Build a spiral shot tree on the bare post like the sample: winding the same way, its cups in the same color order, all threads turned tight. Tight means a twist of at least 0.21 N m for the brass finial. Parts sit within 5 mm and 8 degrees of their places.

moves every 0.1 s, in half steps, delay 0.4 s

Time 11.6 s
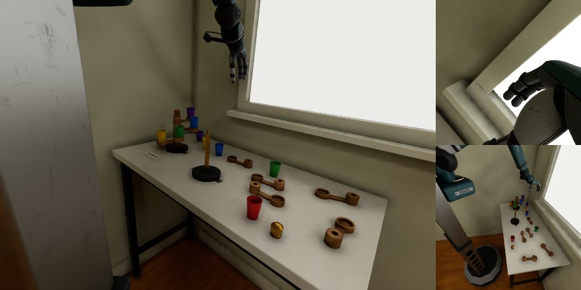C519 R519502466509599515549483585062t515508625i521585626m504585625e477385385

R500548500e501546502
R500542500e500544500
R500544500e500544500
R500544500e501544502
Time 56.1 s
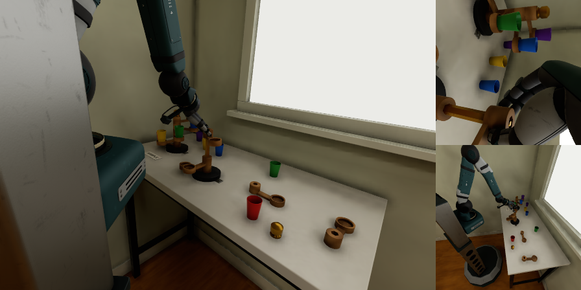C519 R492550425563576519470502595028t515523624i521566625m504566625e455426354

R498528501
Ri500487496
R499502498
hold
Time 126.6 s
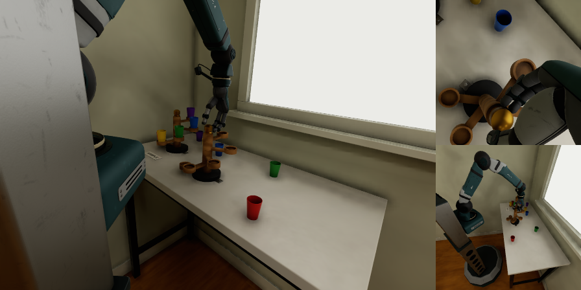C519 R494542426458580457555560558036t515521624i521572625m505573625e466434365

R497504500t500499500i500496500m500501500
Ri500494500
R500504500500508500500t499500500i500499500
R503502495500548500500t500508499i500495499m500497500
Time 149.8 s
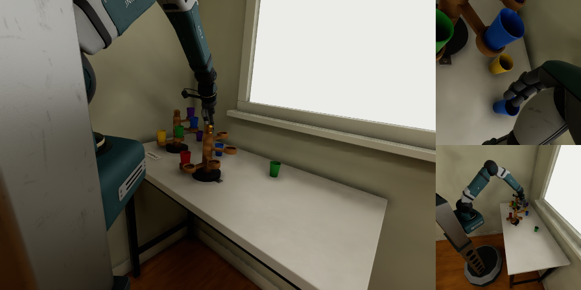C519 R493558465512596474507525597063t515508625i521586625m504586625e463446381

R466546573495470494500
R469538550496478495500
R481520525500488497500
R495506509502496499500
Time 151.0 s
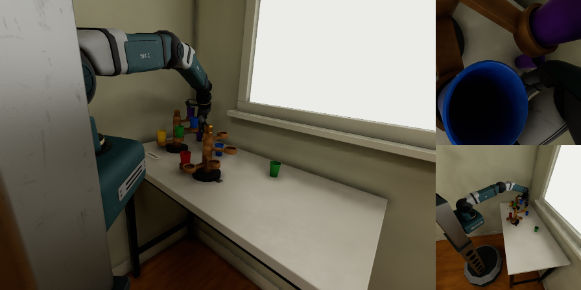C519 R488573495530591472474536590059t516510624i521583625m504584625e462486403

R500506500t499504500i500495500m500496500
Rt500504500i500495500m500496500
R500500500t500504500i500495500m500496500
Rt500504500i500495500m500496500
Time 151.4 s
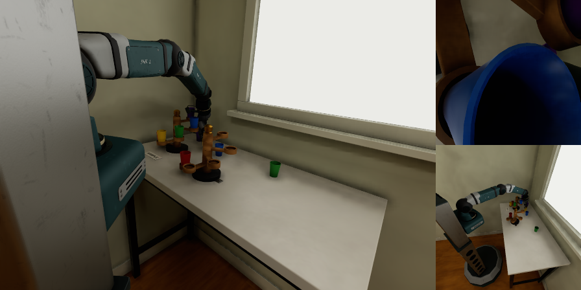C519 R488579496530591472474536590048t516515624i521577625m504578625e462492404

Rt500499500i501500500m500496500
Ri500501500m500496500
Rt500501500i500499500m500501500
R500494500t500506500i499495500m500501500
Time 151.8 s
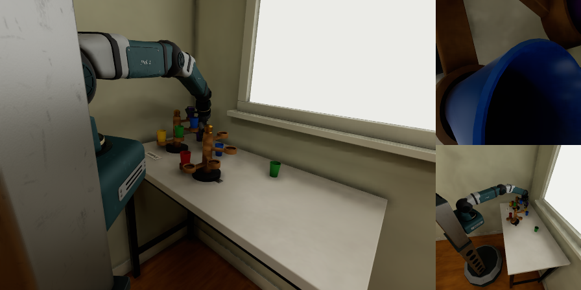C519 R488580496530591472474536590039t515518624i521572625m504573625e462492404

R503470498t501510499i500493499m500499500
R507440492t501511498i500493498m500497499
R510410487500502500500t500508498i500495498
R515394483500504500500t500509498i499493498m500496499
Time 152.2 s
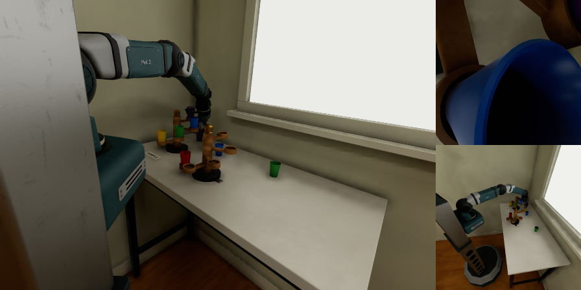C519 R488580496530591472474536590038t515518624i521571625m504571625e462492404

R516388482
R516388482498504501500
R515386483498504501500t501509499
R516386482t501510499i500492499
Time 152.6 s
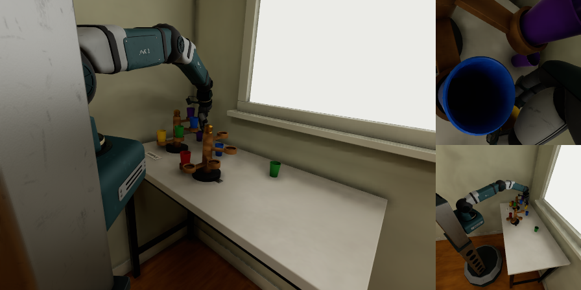C519 R489565494530591472475536590033t515522624i521569625m504571625e462483402

R516388482500502500500
R519388482500504500500
R519386482
R516388482498504501500
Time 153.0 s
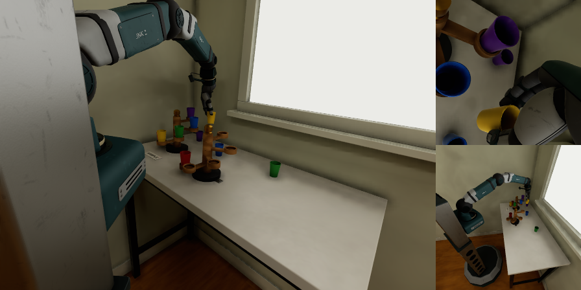C519 R493541490529591471478536591033t515522624i521568625m504571625e463469397

R515388480498504501500
R515390478500504500500
R514396463500504500500
R509406444498504501500
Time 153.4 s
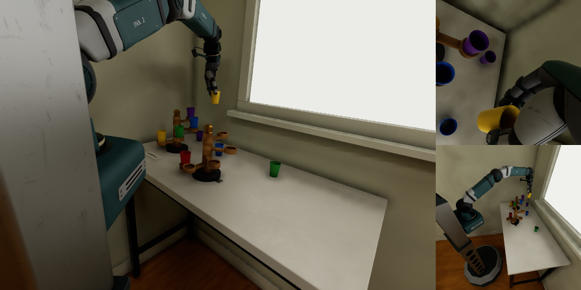C519 R496517486528591471479535591033t515522625i521568626m504571625e463460392

R501426420498504501500
R493452404500506500500
R487476390500506500500
R483494386500506500500
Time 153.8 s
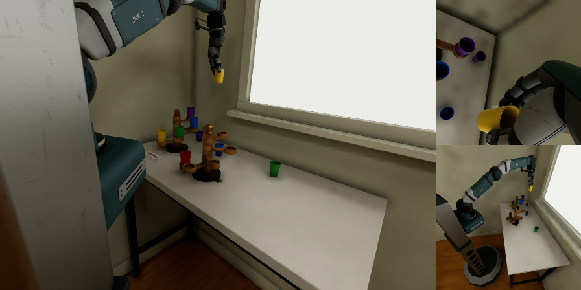C519 R499495480527591470482535592033t515522625i521568626m504571625e464456389

R480502385498506501500
R482502387498506501500
R482506387498506501500
R481516390498506501500
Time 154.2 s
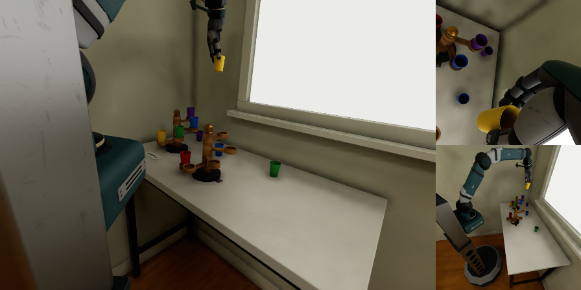C519 R498486459526591469486535593033t515522625i521568626m504571625e460436370

R479540399
R477566416498504501500
R477588442498502501500
R479602463
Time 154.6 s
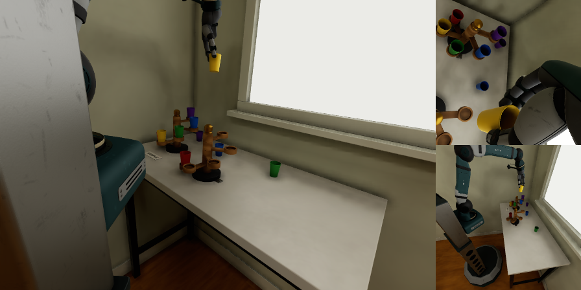C519 R494487435525592468490535593033t515522625i521568626m504571625e452423347

R480610478498496501500
R479612483
R478610485500496500500
R478610485500496500500
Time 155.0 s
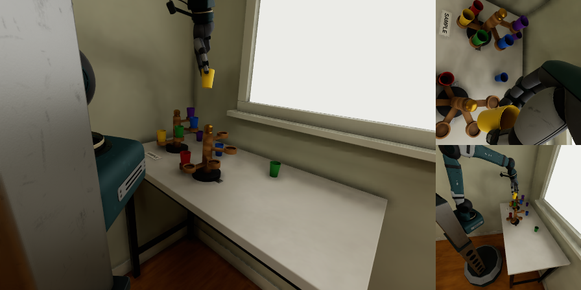C519 R489502419524591468492535593033t515522625i521568626m504571625e446420333

R476612483
R476612483500496500500
R478610485
R478608485500496500500
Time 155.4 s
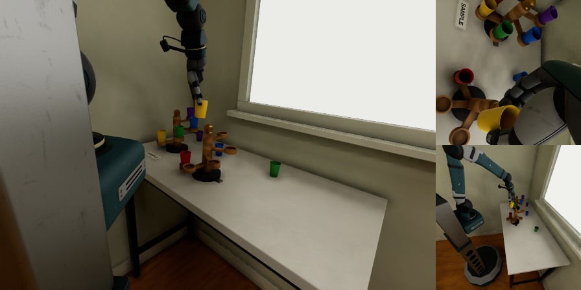C519 R485525415525591468489536593033t515522625i521568626m504571625e447420337

R480594488
R485572491
R491540495502498499500
R496514498
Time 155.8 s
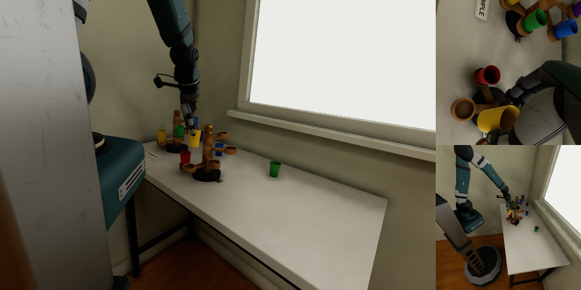C519 R480549412525591468487536592033t515522625i521568626m504571625e451423347

hold
hold
R499510498520516497500
R498520494537526496500
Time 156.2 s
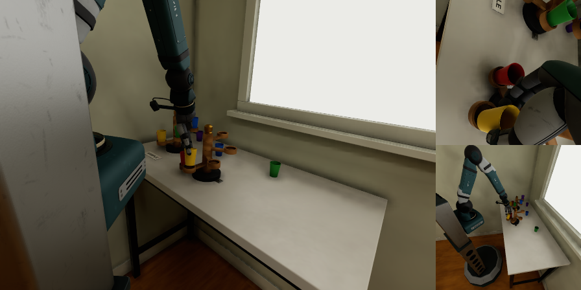C519 R478562410526591469486536592033t515522625i521568626m504571625e455428358

R497520492530520496500
R499516498
hold
R500502500500500500500
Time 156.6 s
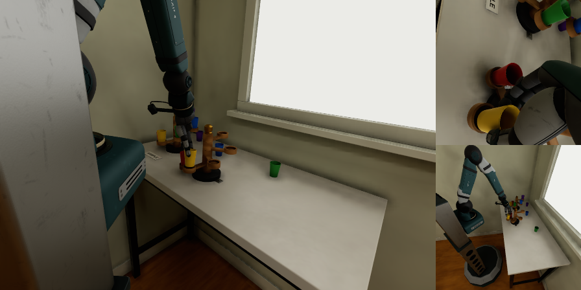C519 R478564410525594476492527596033t515522625i521568626m504571625e455428358

hold
hold
Rt500508499i500496499m500498500
Rt500503500i500499500m500499500
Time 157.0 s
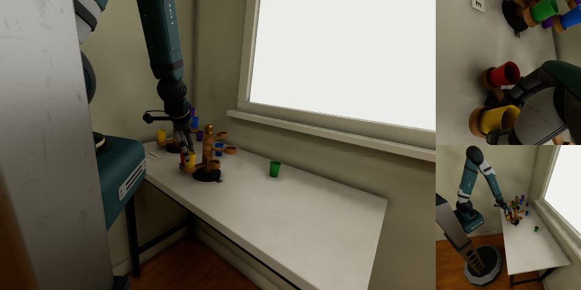C519 R478566410525595483498518598032t515522625i521567625m504570625e456429360

R500500500t500499500i500501500m500501500
Rt500497500i500503500m500503500
R500498500t500495500i500505500m500505500
R502492499t500485499i500518500m500515500
R502476499t500489500i500516500m500512500
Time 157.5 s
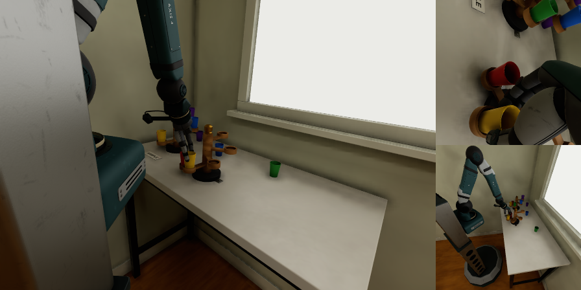C519 R477566410525595483498518598033t515521625i521567625m504570625e456429360

R498458501i500511500
R497436512501500502500t500499500
R496422524502502503500m500501500
R500412538504506505500
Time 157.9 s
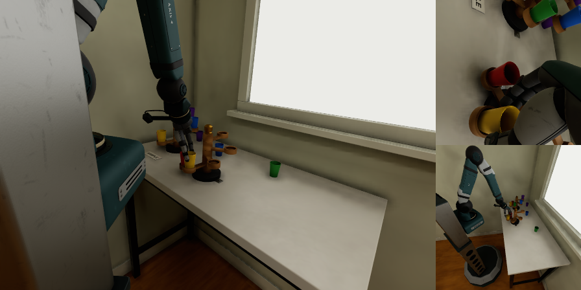C519 R478566410525595483498518598046t515515625i521575626m504577625e456428359

R509410549505510506500
R535420554507516505500
R565438553507524505500
R589464544507530505500
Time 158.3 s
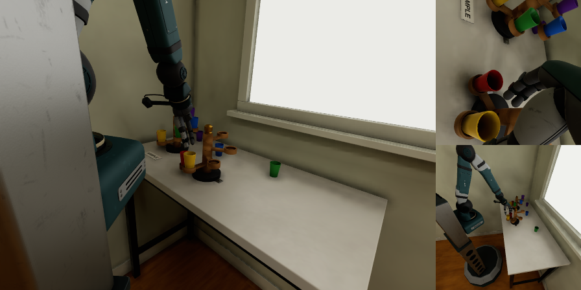C519 R477553412524596484499517599062t515508625i521586626m504585625e451423348

R604486535507532505500
R612496528508532504500
R612500526508530504500
R614502524507530502500
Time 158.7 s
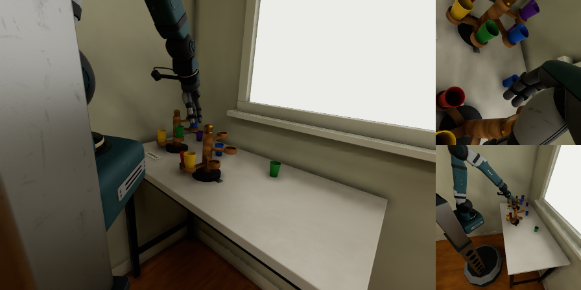C519 R484537423518597485510513599062t515508625i521586626m504585625e449421342

R614506522507528502500
R615518519507528502500
R611530511510528503500
R602548503510526503500
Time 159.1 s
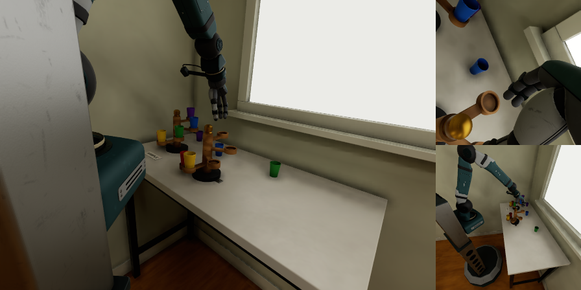C519 R505535430511599487532509594063t515508625i521586626m504585625e458425350

R596564495508526501500
R585578488508524501500
R576586483508522501500
R572590481508522501500
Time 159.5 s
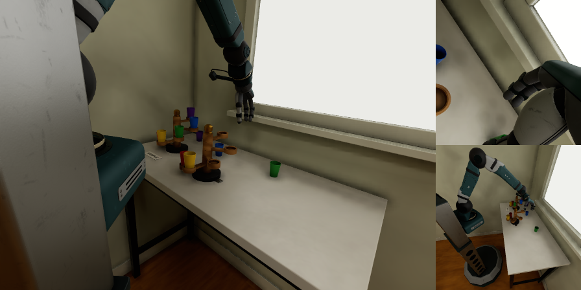C519 R528538435505599490551506586063t515508625i521586626m504585625e469432358

R569588481508522501500
R559576484507518502500
R546560487506512501500
R527534492504508499500
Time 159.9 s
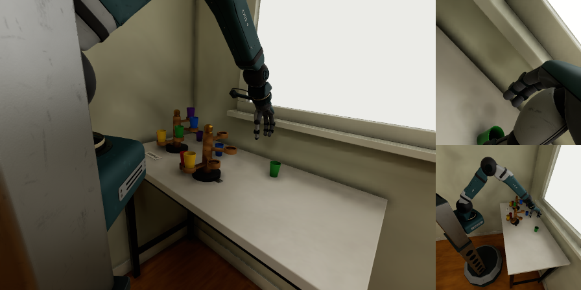C519 R546553434502600495565503576063t515508625i521586626m504585625e482442365

R509512495502502499500
hold
hold
R500516500t500505500i500496500m500495500
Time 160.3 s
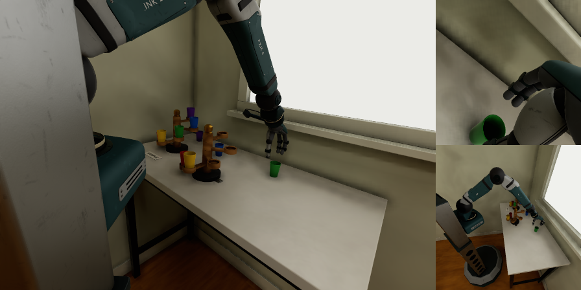C519 R558568432499600499575501567063t515508625i521586626m504585625e492454368

R500530500
R499538498m500495500
R499536498t500504500i500496500m500495500
R500526500t500504500i500496500m500495500
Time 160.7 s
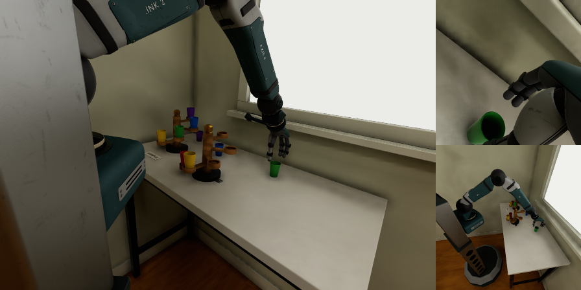C519 R559570431500600500575500566063t515508625i521586626m504585625e493455369

R500516500t500504500i500495500m500495500
Rt500504500i500495500m500495500
Rt500504500i500494500m500495500
Rt500504500i500494500m500495500
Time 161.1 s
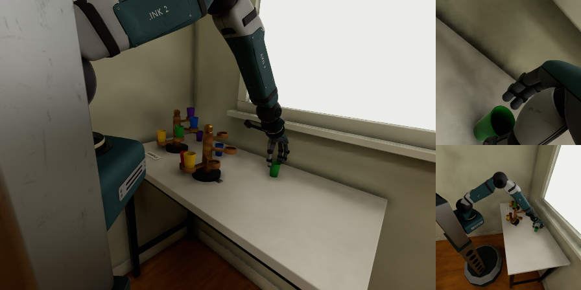C519 R559577431500600500575500566052t515513625i521581626m504579625e496459370

Rt500504500i500493500m500495500
Rt500504500i500493500m500495500
Rt500500499i500493500m500501500
Ri500493500m500501500
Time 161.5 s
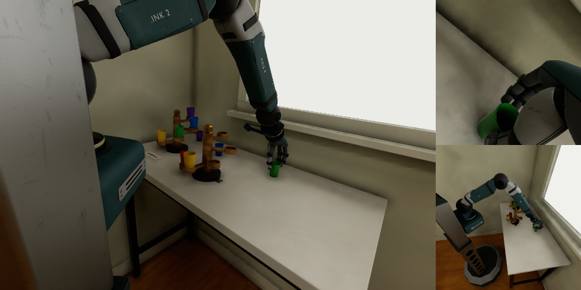C519 R559579431500600500575500566041t515518625i521575626m504573625e496460371

R499498498t500505499i500497499m500498499
R490480487t501511499i500496498m500496499
R478460472500502500500t501509500i500498499m500497500
R460446450m500498500
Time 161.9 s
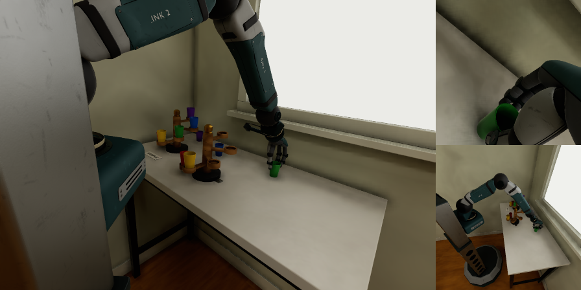C519 R559579431500600500575500566034t515519625i521568626m504570626e496460371

R447442433500504500500t500507499i499496499
R438440429t500508498i499494498m500497498
R432442431t500509498m500496498
R426444439t501510498i500493498
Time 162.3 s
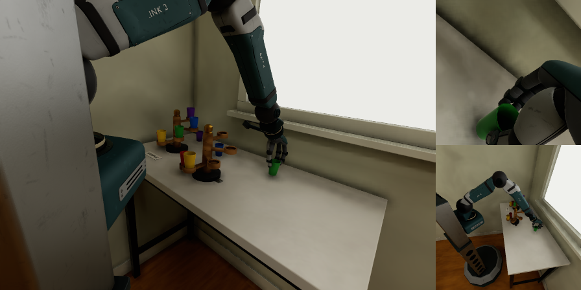C519 R557575429500600500576500566033t515520624i521567626m504569625e494456369

R423446449t501512498
R430456461498496501500
R436468474498494501500
R422476483498490501500
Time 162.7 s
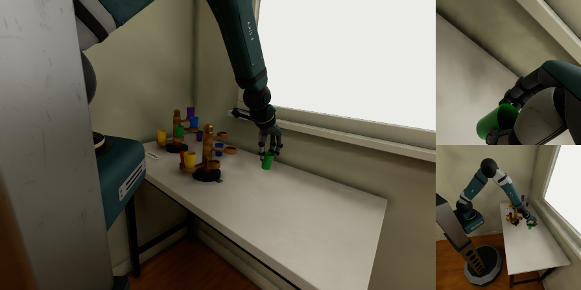C519 R545563414501600501577499564033t515520624i521567625m504569625e484440359

R402480489498486501500t500510499i500494499
R389492499498482501500t500508499i500495499m500497500
R391504507500480503500t500510499i499494499
R409516514501480502500t500511498i499493498m501496499
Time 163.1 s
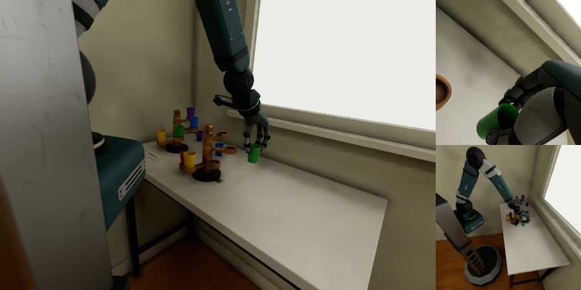C519 R530553405501600500575499566032t515521624i521567625m504569625e472429350

R430520515500484500500
R459514510t500509498i500494498
R484506505500496503500i500495499m500497499
Rt500508498
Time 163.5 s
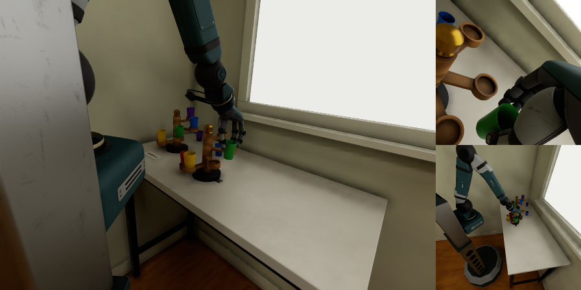C519 R509551403500600500567500574032t515521625i521567626m504569625e461424345

hold
hold
hold
R498510504498490494500
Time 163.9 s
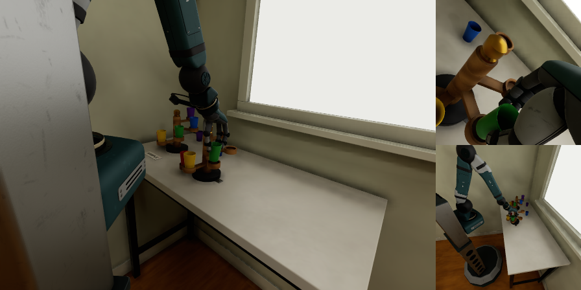C519 R500554405500600500561500579032t515520624i521567625m504569625e459424346

R497520505496482488500
R498522504495486491500
R500516500498494497500
hold
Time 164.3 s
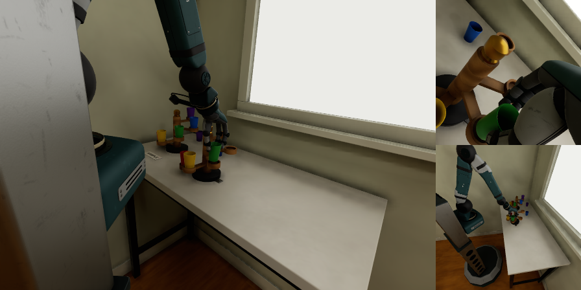C519 R499554405500600500561500579033t515520624i521567626m504569625e459424347

hold
hold
Rt501506499i500497499m500498499
Rt500502500i500499500m500499500
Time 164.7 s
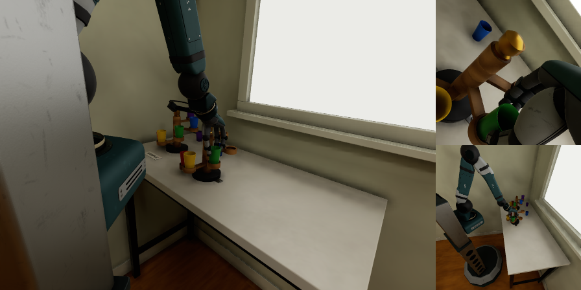C519 R499558406506600498553499585033t515520624i521567626m504569625e462426350

R500498500t500499500i500501500m500501500
Rt500497500i500503500m500503500
R500498500t500495500i500505500m500505500
R500494500t500485500i500518500m500515500
R500478500t500490500i500516500
R501462502t500494500
R508450514503502500500
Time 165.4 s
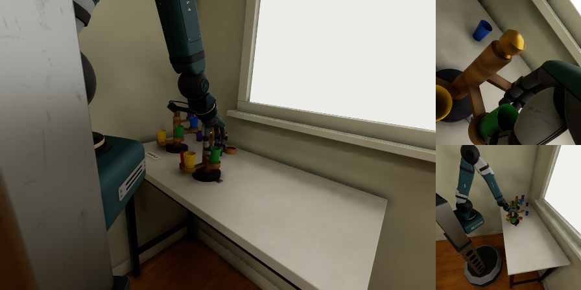C519 R499558406506600498553499585036t515519624i521568626m504571625e462426350

R518450529
R533452551502506503500
R546454571505508506500
R548456582505510506500
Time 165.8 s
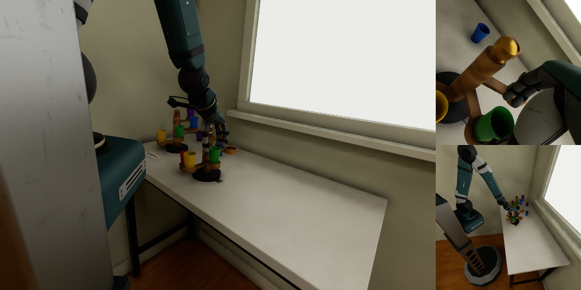C519 R499554406506600498553499585062t515508624i521585626m504585625e459424347

R546460586505508506500
R539468591505506506500
R532476595507506505500
R522486582507504505500
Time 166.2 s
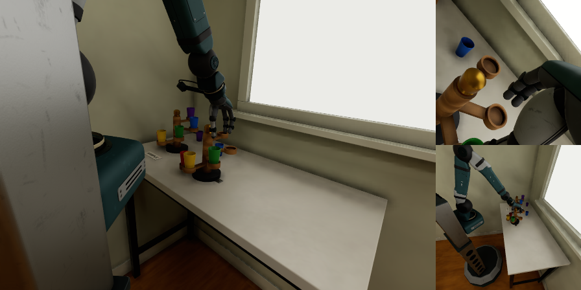C519 R506543416503600500557498582063t515508624i521586626m504585625e457423345

R512496570505502503500
R502510573505502503500
R498528584505502506500
R492548586506502508500
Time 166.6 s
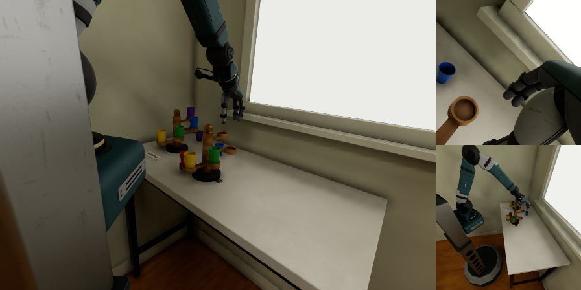C519 R514536435498600503561499579063t515508624i521586626m504585625e462427353

R485564578506502508500
R478576566508502507500
R475584558507502505500
R474588557505502506500
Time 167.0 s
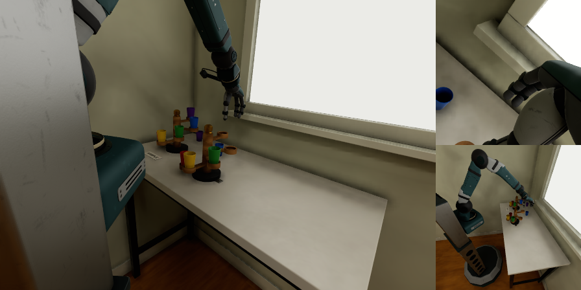C519 R515538452494600507562499578063t515508624i521586626m504585625e466433363

R474584554505502506500
R478572546505502506500
R482554535504502505500
R489530519504502502500
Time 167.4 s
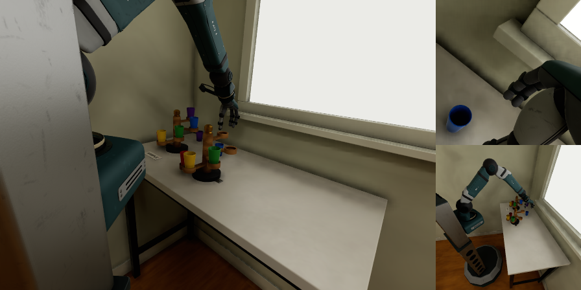C519 R511553467489599510563499578063t515508624i521586626m504585625e470445377

hold
hold
R500500500
R501502502t500506500i500496500m500495500
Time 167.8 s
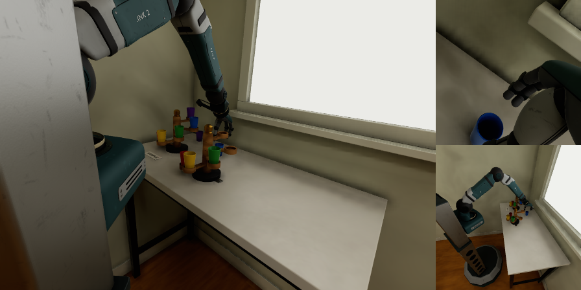C519 R506569476484598513564500577063t515508624i521586626m504585625e471457387

R500516500
R500528497i500495500m500495500
R502536499t500504500i500495500m500495500
R500534500t500504500i500495500m500495500
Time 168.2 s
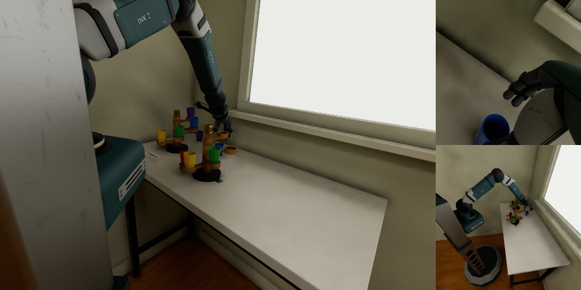C519 R505570477484598514565499576063t515508624i521586626m504585625e471458388

R500526500t500504500i500495500m500495500
R500516500t500504500i500495500m500495500
Rt500504500i500495500m500495500
Rt500504500i500494500m500495500
